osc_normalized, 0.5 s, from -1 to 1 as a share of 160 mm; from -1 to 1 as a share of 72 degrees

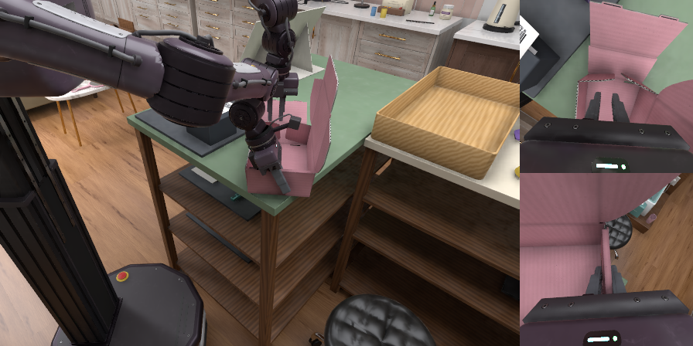R 522 -19 33, 43 -19 -88, -14 -98 15, 15. L 518 207 105, 0 0 -100, 100 -6 0, 20. Base. Camera 417 -625 544, 6 79 -61, 100 -6 1

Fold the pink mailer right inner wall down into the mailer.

[0.003, 0.007, -0.075, 0.021, -0.031, -0.017, 0.78, 0.000, 0.000, 0.000, 0.000, 0.000, 0.000, 0.64, 0.000, 0.000, 0.000]
